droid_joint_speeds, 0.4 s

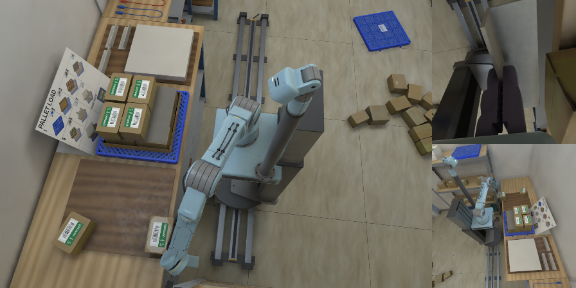R joints -72 59 0 78 -15 53 149, 252 582 59, 0 -3 -100, 100 1 0, 2. Torso joints 592. Base. Camera 109 619 1391, 4 -39 -92, -99 -12 0

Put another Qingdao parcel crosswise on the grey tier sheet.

[0.02, 0.08, 0.00, -0.02, 0.03, -0.08, 0.00, 1.00, -0.001, 0.000, 0.000, 0.000]
